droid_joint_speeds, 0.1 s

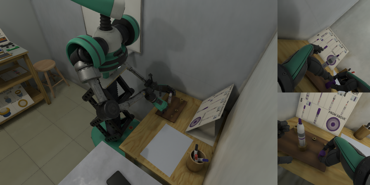R joints 43 23 -89 98 -2 -63 105, 402 73 51, 7 33 -94, 100 -9 4, 9, tips 15 28 124, 16 61 125, 6 44 67, -9 40 58, -21 40 53. L joints -26 10 1 89 -15 38 109, 385 196 98, 63 -78 3, -77 -63 -10, 96, tips 15 12 123, 21 -106 124, 4 -106 125, -13 -107 121, -28 -105 102. Torso joints 320. Base. Camera 588 -732 916, -33 68 -66, 89 45 1

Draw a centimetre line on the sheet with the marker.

[0.01, 0.00, 0.01, 0.02, 0.01, -0.02, -0.01, 1.00, 0.000, 0.000, 0.000, 0.000, 0.000, 0.000, 0.000, 0.001, -0.014, -0.009, 0.001, -0.005, -0.004, 0.007, -0.011, 0.00, 0.00, 0.00, 0.00, 0.00, 0.00, 0.00, 0.00, 0.000, 0.000, 0.000, 0.000, 0.000, 0.000, 0.000, 0.000, 0.000, 0.000, 0.000, 0.000, 0.000, 0.000, 0.000, 0.000, 0.000, 0.000, 0.00]
